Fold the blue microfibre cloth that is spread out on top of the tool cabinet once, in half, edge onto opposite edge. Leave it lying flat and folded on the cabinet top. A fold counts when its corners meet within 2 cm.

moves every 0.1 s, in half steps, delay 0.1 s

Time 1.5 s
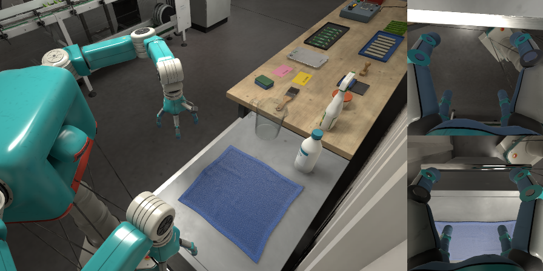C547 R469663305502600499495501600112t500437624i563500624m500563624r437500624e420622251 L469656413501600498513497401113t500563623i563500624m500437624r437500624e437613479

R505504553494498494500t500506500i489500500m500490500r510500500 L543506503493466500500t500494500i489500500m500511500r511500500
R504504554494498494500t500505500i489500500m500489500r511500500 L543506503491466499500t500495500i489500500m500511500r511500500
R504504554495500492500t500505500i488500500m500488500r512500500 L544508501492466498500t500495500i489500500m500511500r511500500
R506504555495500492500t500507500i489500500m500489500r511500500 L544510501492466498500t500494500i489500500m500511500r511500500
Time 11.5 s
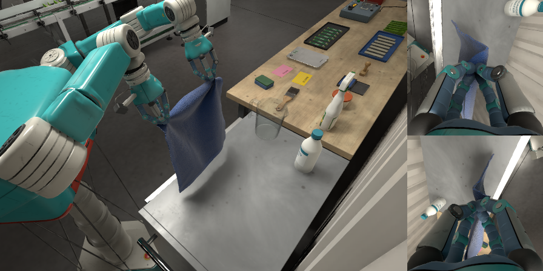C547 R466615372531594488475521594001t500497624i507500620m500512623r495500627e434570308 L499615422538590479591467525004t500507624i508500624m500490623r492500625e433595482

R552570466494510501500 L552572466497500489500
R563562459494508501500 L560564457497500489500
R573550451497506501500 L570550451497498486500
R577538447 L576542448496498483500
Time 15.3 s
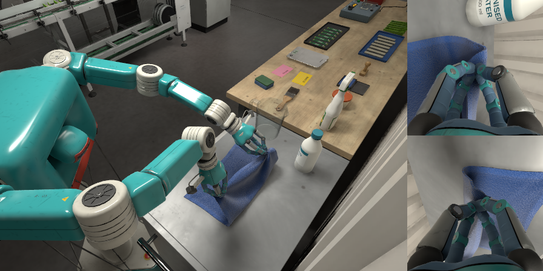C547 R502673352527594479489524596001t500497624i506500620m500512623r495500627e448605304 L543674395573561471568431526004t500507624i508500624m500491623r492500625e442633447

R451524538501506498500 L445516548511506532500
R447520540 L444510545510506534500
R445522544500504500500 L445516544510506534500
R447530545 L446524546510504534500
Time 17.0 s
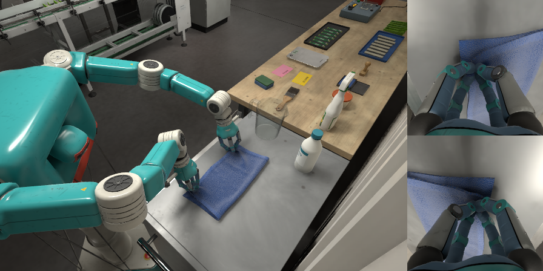C547 R481695369527594479494524597001t500497623i506500620m500512623r495500627e450617316 L520694414526594478596476512004t500507624i508500624m500491623r491500625e441635458

R499496490t500475501i525500504m500520501r479500497 L509494501t500524500i523500500m500478500r477500499
R499496490t500477501i528500504m500522501r471500497 L509494501t500524501i525500500m500476501r475500499
R498494492t500485500i518500502m500517501r479500500 L507494500i522500500m500478501r483500501
R498494492i512500501m500512501r489500500 L504494500t500505500i515500500m500484500r493500500
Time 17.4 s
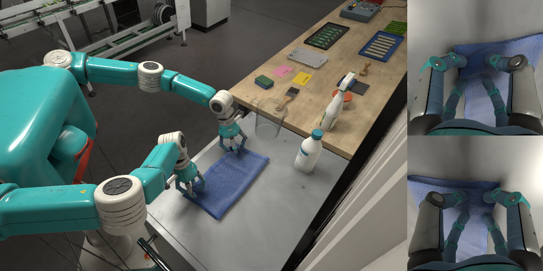C547 R481694367527594479494524597041t500473623i527500622m500527622r475500623e450616314 L522694414526594478596476512044t500530623i528500623m500473622r471500623e441634455

R498496492i509500501m500509501 L504496500i503500500m500488500
R500496493i507500501 L506496501t500499501i497500501
R500496493 L507496500t500499500i495500501m500495501
R500496493m500503501 L506496501m500498502
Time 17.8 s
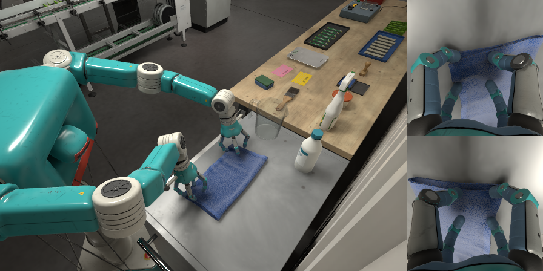C547 R481694365526594479494524597054t500468623i535500623m500535623r468500623e450616312 L524693415526594478596476512058t500532623i535500623m500461622r468500623e442634451

R500498493i502500501m500501501 L504496500m500501502
Ri498500500m500499501 Lm500503501
R498498499i495500500m500497501 Lm500505501
Rm500497500 Lm500505500
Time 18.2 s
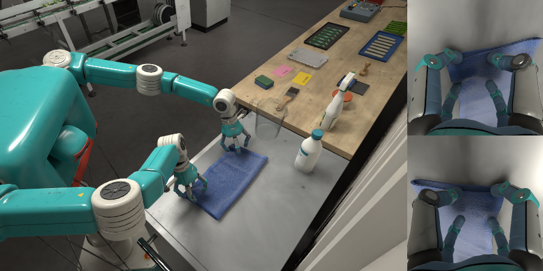C547 R481694364527594479494524597055t500468623i536500623m500537623r468500623e450616311 L524693415526594478596476512057t500532623i532500623m500462623r468500623e442633448

Ri496500500m500497500 Lm500505500
Rm500497500 Lm500505500
Rm500496500 Lm500505500
hold
Rm500497500 Lm500503500
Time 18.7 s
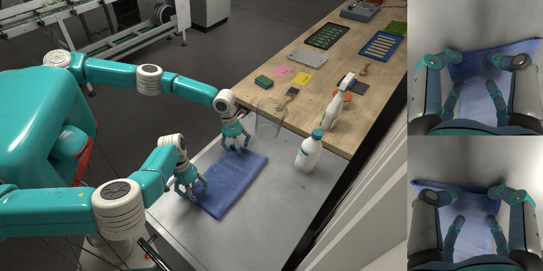C547 R481694364527594479494524597052t500468623i532500623m500533624r468500623e450616311 L524693415526594478596476512052t500532623i532500623m500467624r468500623e442633448

hold
hold
R497476501500496500500t500498500i502500500m500501499r498500500 L499476502t500502500i502500500m500499500r498500500
R494452501500492500500 L498452503m500498500
R486428503500488500500 L494428510m500497500
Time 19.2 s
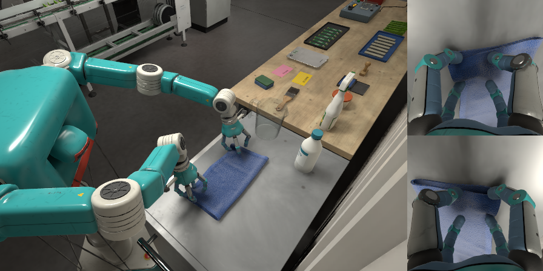C547 R481692364527594479493524597050t500468623i532500623m500531624r468500623e450615310 L525691415526594478596476512050t500532623i532500623m500469623r468500623e442632449

R475416506498484499500m500502500 L486416519
R462414512500482500500 L479414534
R451422514500484500500 L473422544
R447438517500486500500 L473436547
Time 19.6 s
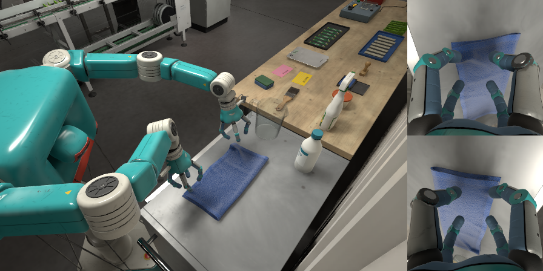C547 R477676366529594482482524595053t500466623i534500623m500533623r467500623e448604307 L522675419527594478596475512054t500534623i534500623m500467624r466500623e442625461

R450454516499488502500 L474454543
R469474509 L483476527
R489492503500498500500
hold
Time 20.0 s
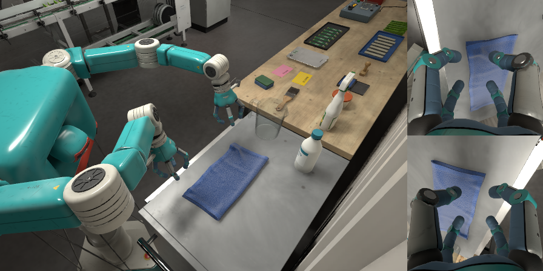C547 R467666369530594484474524593054t500466623i534500623m500533623r467500623e447598307 L517665428527594478596475512054t500534623i534500623m500466624r466500623e440621474

hold
hold
R497496501
L502500485t500492500i491500500m500506500r508500500
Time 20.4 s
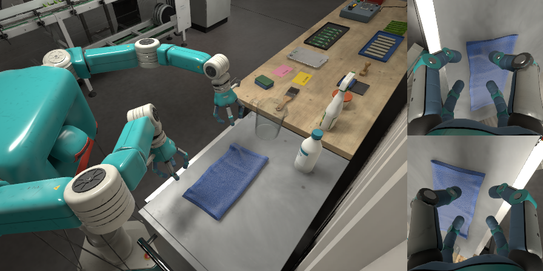C547 R467666369530594484474524593054t500466623i534500623m500533623r467500623e447598307 L518665428527594478596475511054t500534623i534500623m500466624r466500623e440621474

L508506460t500489500i489500500r511500500
L512520446t500495500i494500500m500506500
L513538445t500495500i495500500m500506500r505500500
L509556454i496500499m500504499
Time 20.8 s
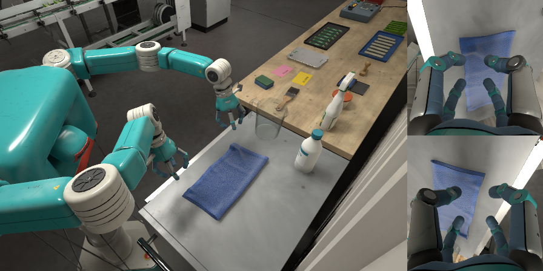C547 R467666369530594484474524593054t500466623i534500623m500533623r467500623e447598307 L519668421526594478596476511041t500525623i526500623m500471624r474500623e441622467

L506566468t500493497i489500496m500510496r507500497
L503572480t500498499i496500498m500504498r503500499
L500574488t500501501i501500501m500501501r500500501
L499566494t500503502
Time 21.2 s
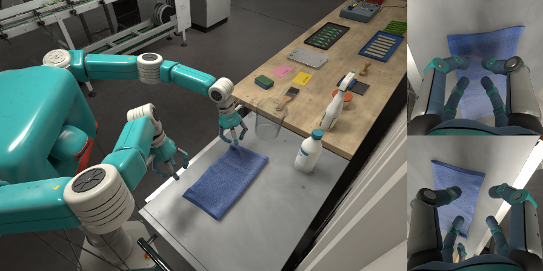C547 R467666369530594484474524593054t500466623i534500623m500533623r467500623e447598307 L521682413526594478596476512028t500521621i519500621m500479621r480500621e442628457

L498546499
L497524501
L497508501i501500500
hold
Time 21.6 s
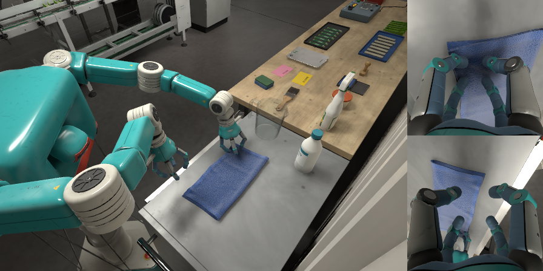C547 R467666369530594484474524593054t500466623i534500623m500533623r467500623e447598307 L522693413526594478596476512033t500523623i522500623m500477623r477500623e441634453

Li502500500m500499500
hold
L500498500t500508500i511500500m500490500r492500500
L502498501t500511500i516500500m500485500r489500500
L503498502i517500500m500483500
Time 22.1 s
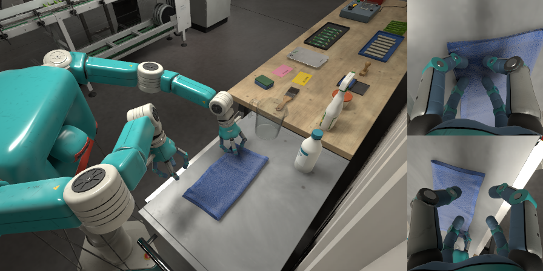C547 R467666369530594484474524593054t500466623i534500623m500533623r467500623e447598307 L522694413526594478596476512033t500524623i522500623m500477623r477500623e441634453

L503496502i515500501m500485500
L504496500i513500501m500487501
L506498501m500489501
L504498500
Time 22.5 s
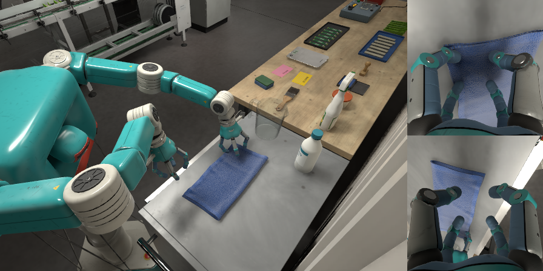C547 R467666369530594484474524593054t500466623i534500623m500533623r467500623e447598307 L523693413526594478596476512056t500534623i535500622m500465622r466500624e442634451

L504498500
L503488502i505500501m500494501
L501472503i503500501m500496501
L496448507i501500501m500498501
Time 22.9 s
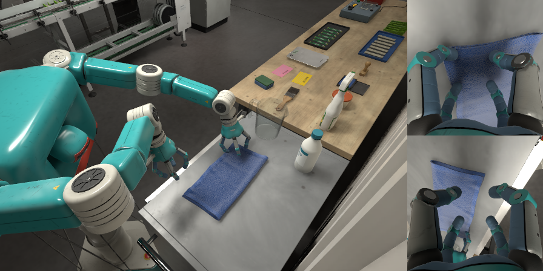C547 R467666369530594484474524593054t500466623i534500623m500533623r467500623e447598307 L524693413526594478596476512060t500534623i539500622m500461622r466500624e442633448

L492422514i495500501m500504501
L484408526i493500500m500507500
L477412537m500507500
L473428547
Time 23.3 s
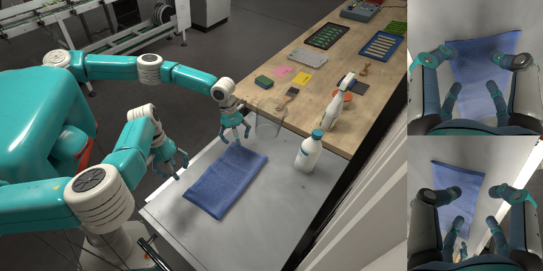C547 R467666369530594484474524593054t500466623i534500623m500533623r467500623e447598307 L523678416527594478596475512060t500534623i538500624m500461624r466500624e442626458

L472444549i498500500
L477464537499500502500
L488482516
hold
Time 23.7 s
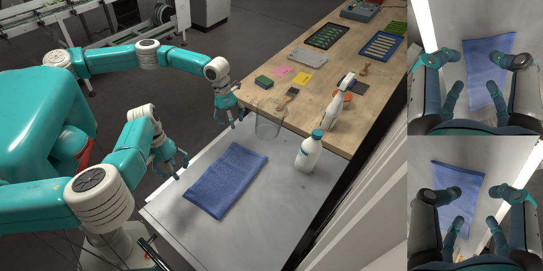C547 R467666369530594484474524593054t500466623i534500623m500533623r467500623e447598307 L517666426527594478596475512056t500534623i535500623m500465623r466500624e440621473

hold
hold
hold
hold
